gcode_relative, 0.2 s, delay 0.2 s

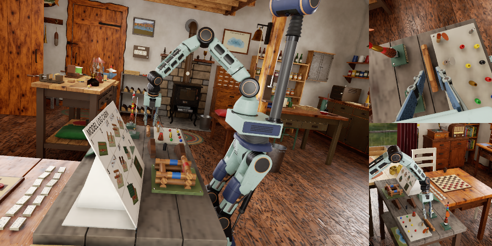R 541 -152 77, 0 -33 -95, -100 -1 1, 35. Base. Camera 562 1354 457, -15 -96 -23, -98 12 14

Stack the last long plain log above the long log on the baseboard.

G91 G1 X2.1 Y-7.2 Z-19.0
